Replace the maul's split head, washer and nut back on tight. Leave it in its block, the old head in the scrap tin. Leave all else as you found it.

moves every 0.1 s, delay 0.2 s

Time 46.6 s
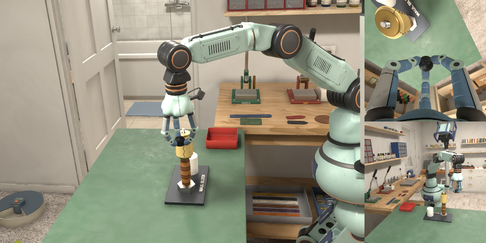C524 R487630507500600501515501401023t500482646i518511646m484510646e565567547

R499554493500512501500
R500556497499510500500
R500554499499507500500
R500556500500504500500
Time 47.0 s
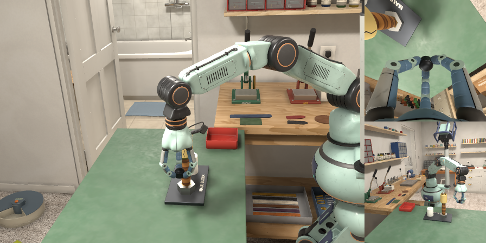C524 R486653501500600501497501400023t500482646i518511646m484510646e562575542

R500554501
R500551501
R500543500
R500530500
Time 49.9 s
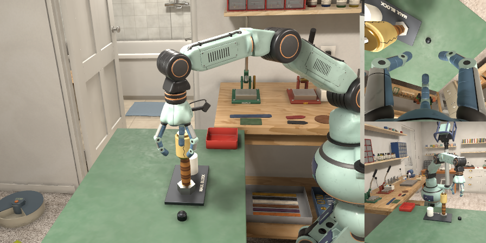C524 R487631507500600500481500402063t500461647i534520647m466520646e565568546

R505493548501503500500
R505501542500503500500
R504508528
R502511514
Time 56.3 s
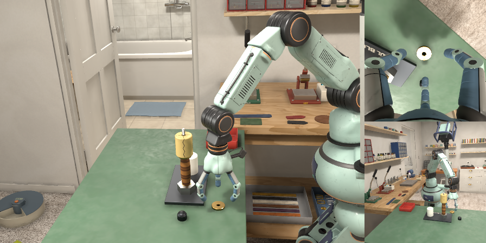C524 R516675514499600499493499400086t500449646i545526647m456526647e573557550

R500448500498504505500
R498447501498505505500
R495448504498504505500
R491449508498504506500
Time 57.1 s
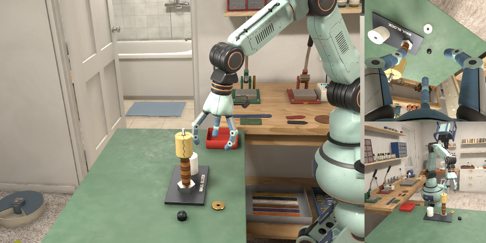C524 R512630517482598495482491402086t500449646i545526647m456526647e593540562

R463493529498504506500
R467501527498503505500
R478507519499502503500
R489510509
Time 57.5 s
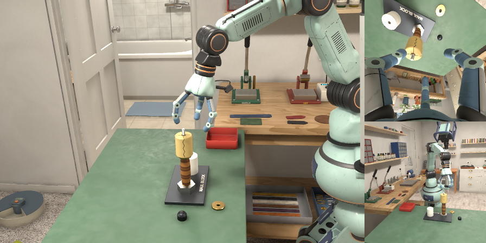C524 R497621529474596492477486404086t500449646i545526647m456526647e591540566

R496507503
R499503500
hold
hold
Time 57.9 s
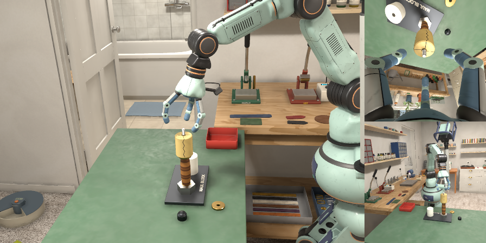C524 R490625534472596492476485404086t500449646i545526647m456526647e587542567

R500500500
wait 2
R500510500t500505500i496497500m504497500
R500520501
R500526501t500505500i496498500m504498500
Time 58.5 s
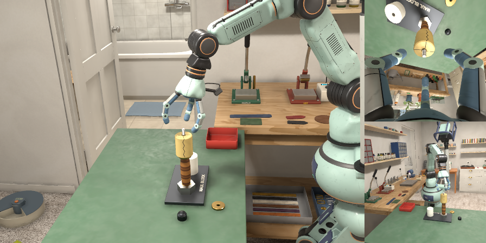C524 R490625534472596492476485404086t500449646i545526647m456526647e587542567

R500528501t500505500i496498500m504498500
R500523500t500505500i495498500m505498500
R500517500t500505500i496498500m504498500
R500509500t500505500i496498500m504498500
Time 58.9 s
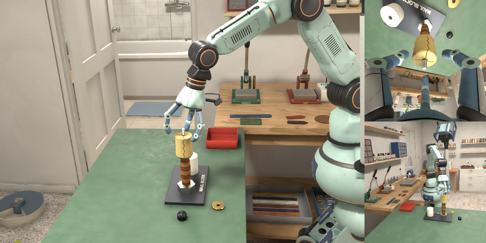C524 R490635534472596492476485404076t500455646i540523647m460523647e585544566

Rt500505500i496497500m504497500
Rt500505500i496497500m504497500
Rt500505500i496497500m504497500
Rt500505500i495497500m505498500
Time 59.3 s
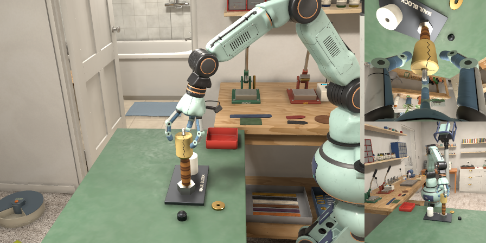C524 R490639534472596492476485404065t500461646i536521647m464521647e583545566

Rt500499500i495498500m505498500
Rt500498500i495498500m505498500
Ri499500500m505497500
Rt500503499i497498499m503498499
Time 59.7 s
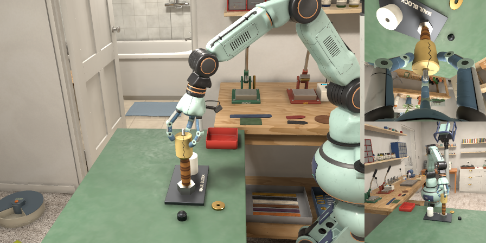C524 R490639535472596492476485404055t500465647i531518647m469518647e583545566

Rt500508498i492496497m507496497
R500499500t500511498i487493496m511494496
R500490500t500511498i487493496m512493496
R500479500i487493496
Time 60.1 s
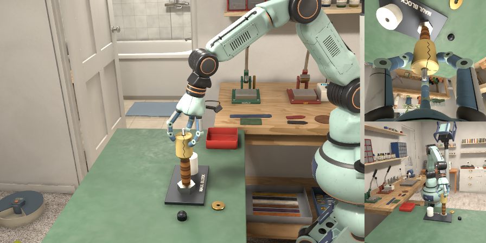C524 R490639534472596492476485404052t500465646i529517646m472516646e583545566

R501471500t500510497
R500467500
R500465500
R500467500
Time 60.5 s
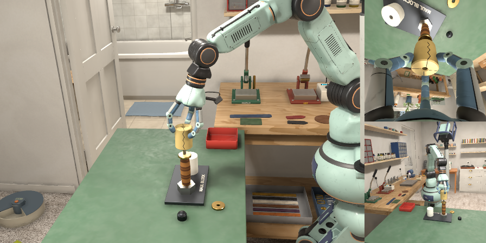C524 R490630534472596492476485404051t500465646i529517646m472516646e586544566

R500469500
R500472500
R500483500
hold
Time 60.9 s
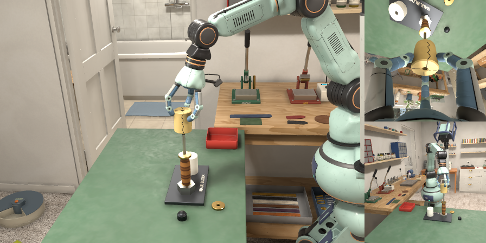C524 R490616534472596492476485404051t500465646i529517646m472516646e589542567

hold
hold
R505498514500501500500
R511498528500502500500
R516499540500505500500
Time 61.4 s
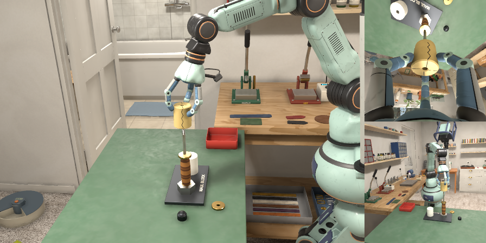C524 R490613534472596492476485404051t500465646i529517646m472516646e589541567

R519503546500509499500
R520508548500510499500
R519512547500510500500
R519516548501510500500
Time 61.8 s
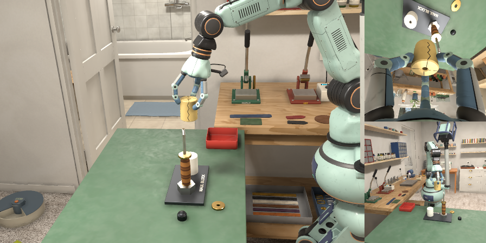C524 R496614550472596494469485406051t500465646i529517646m472516646e597537573

R519518547501511499500
R518519545500510499500
R518519545500510499500
R518520546501510499500
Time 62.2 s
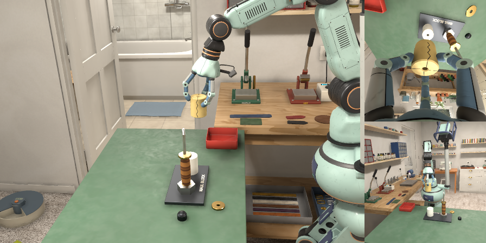C524 R504620571471596498455485412051t500465646i529517646m472516646e605534578

R518519545501510499500
R519520546501510499500
R518520546500510500500
R518521545500510500500
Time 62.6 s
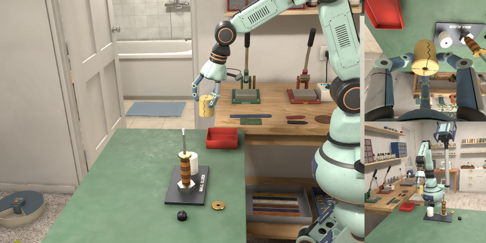C524 R512629591472596502442485420051t500465646i529517646m472516646e608533582

R518522544501510499500
R517526543501511499500
R515530540501511499500
R513536534501510499500
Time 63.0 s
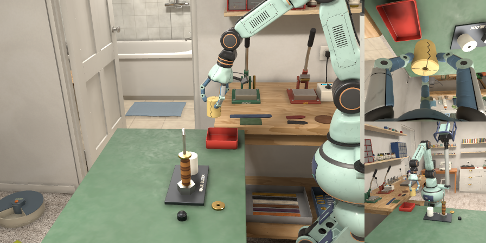C524 R520639611473596506431485429051t500465646i529517646m472516646e608533585

R511543528500510500500t500510497i487494496m511495496
R507548517500507500500
R503550509501504500500
R501544502501502500500
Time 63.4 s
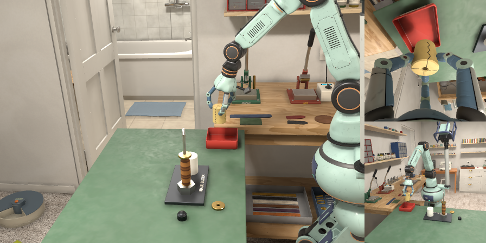C524 R526654626475596510421486441051t500465646i529517646m472516646e601537591

R500536500
R500524499
R501514499
R501505500
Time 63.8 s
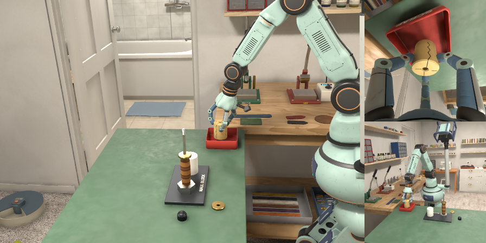C524 R527673628476596512418486444051t500466646i529517646m473517646e589544597

R500501500
hold
hold
Rt500507498i490495497m509495497
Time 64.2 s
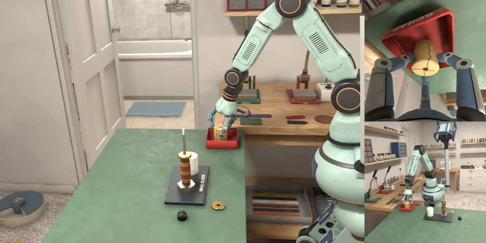C524 R527677628476596512418486444051t500466646i529518646m472517646e587545599

R500499500t500502499i497498499m503498499
Rt500499500i501500500m499501500
R500496500t500497500i503501500m497502500
R500485500t500495500i504503500m496503500
R500472499t500485500i513508500m486508500
R496464491500497500500t500488500i511506500m488506500
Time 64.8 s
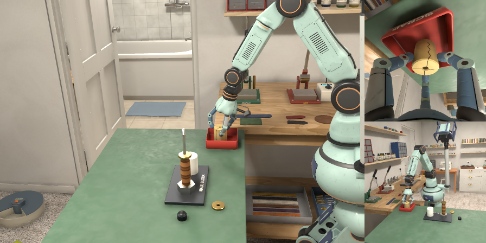C524 R527676628476596512418486444055t500464646i531519647m470518646e588545598

R491463481500494501500
R484474469500491502500
R479488460500489502500
R476496455500489502500
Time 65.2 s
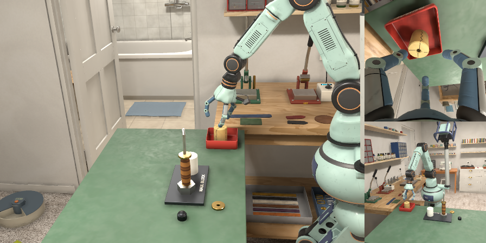C524 R524661622474596511422485439081t500451646i541525647m458524646e596539593

R476499454500489502500
R476500454500489502500
R476501453500488502500
R475500453500488502500
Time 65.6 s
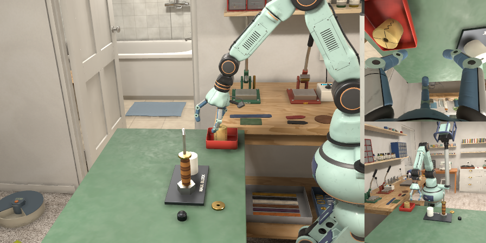C524 R514659603470595507433484427082t500451646i542525647m458524646e595539587

R476500453500488502500
R476500454499489502500
R476502454499489502500
R478505458500491502500
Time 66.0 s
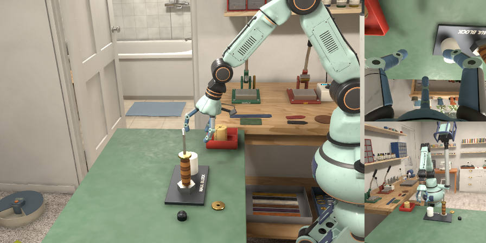C524 R503659583467594502447483417082t500451646i542525647m458524646e589541582

R481509463500493502500
R488511476
R495512489499498501500
R498508497
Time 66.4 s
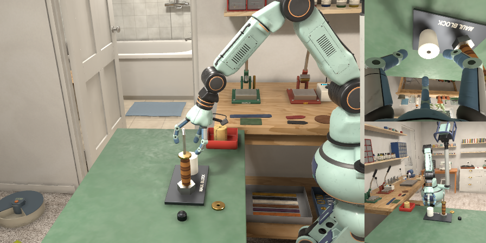C524 R494662566465594498458482411082t500451646i542525647m458525646e582545576

hold
hold
hold
hold
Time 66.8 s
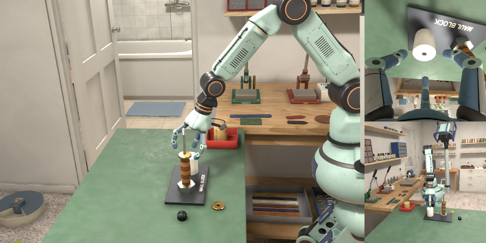C524 R493664564464593497459481411082t500451646i542525647m458524646e580547575

R501512501t500505500i496497500m504497500
R502523501
R502525501t500505500i496497500m504497500
R501521501t500505500i496497500m504498500
R501512500i496498500m504498500
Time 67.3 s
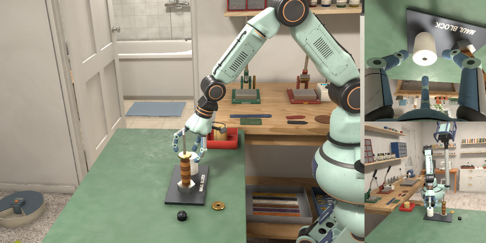C524 R494669564464593497459481411076t500454646i540523647m460523646e577549575

R501504500t500504500i496498500m504498500
Rt500504500i496498500m504498500
Rt500504500i496498500m504498500
Rt500504500i496497500m504498500
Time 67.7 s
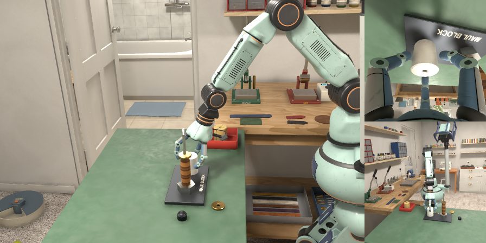C524 R494675564464593497459481411066t500459646i536521647m464520646e574552575

Rt500504500i496497500m504498500
Rt500504500i496497500m504498500
Rt500504500i495498500m504498500
Rt500500501i499500500m501500500
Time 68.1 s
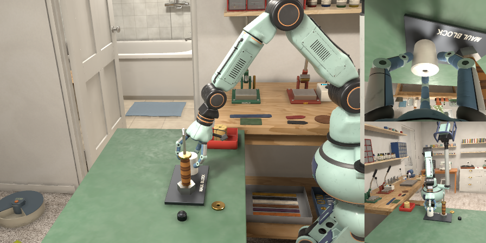C524 R494675565464593497459481411056t500464646i531518647m468518646e574552575

Rt500504499i494497498m506496498
R500499500t500508497i489493496m511493496
R500493500t500511496i486491494m515491495
R500484500i486492495m514492496
R500472500m513493496
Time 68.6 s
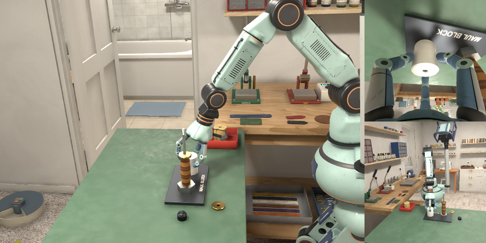C524 R494675565464593497459481411052t500466646i529517646m470517646e574552575

R500462500500499500500m512493496
R500451500501498499500
R500446500501496499500
R500444500500496499500
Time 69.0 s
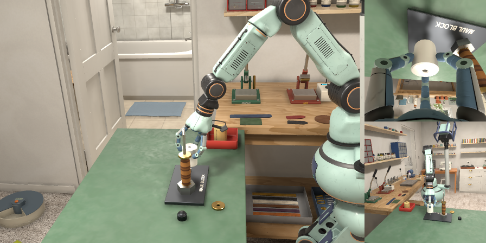C524 R494664565464593497460481411051t500466646i529516646m471517646e580547575

R500443500500496499500
R500443499500496499500
R499444496500496499500
R498447488500496499500
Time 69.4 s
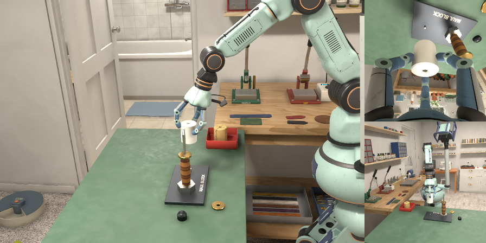C524 R494640564466594495464482408051t500466646i529516646m471517646e592539576

R497452478500495500500
R495466464500495500500
R493480453500496499500
R492493449500496499500
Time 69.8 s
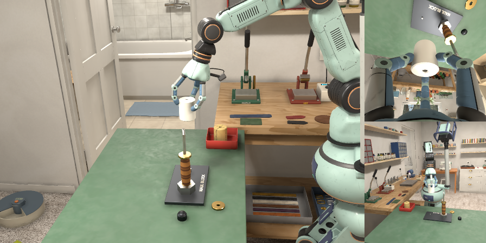C524 R494617559467594493470483406051t500466646i529516646m471517646e598536576

R493500454500497500500
R496506467500498500500
R498508483
R499506494
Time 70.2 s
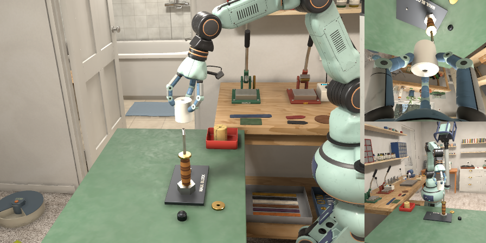C524 R491613539468594492476484404051t500466646i529516646m471517646e593539570

R500503499
hold
hold
hold
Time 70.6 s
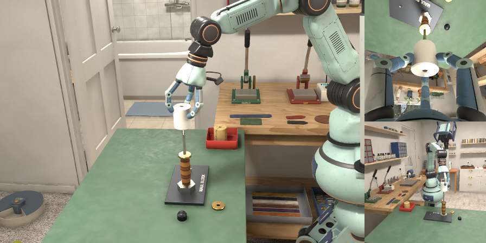C524 R490615534468595492476484404051t500466646i529516646m471517646e591540568

R500500500i487492495
R500502500
R500504501
R500505501
R500504500
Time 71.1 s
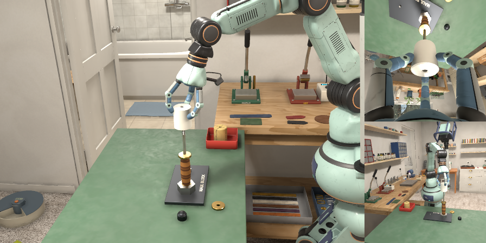C524 R490616534468594491476483404051t500466646i529516646m471517646e591540568

R500504500
R501504500
R501505500
R500503500
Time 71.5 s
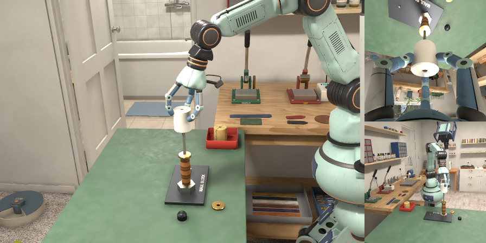C524 R490618534468594491476483404051t500466646i529516646m471517646e590541568

hold
R500500500
hold
hold
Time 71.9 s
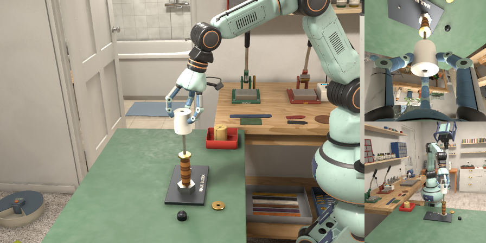C524 R490619534468594492476484404051t500466646i529516646m471517646e590541568

R500510500
R500521500
R500527500
R500530500
R500530500
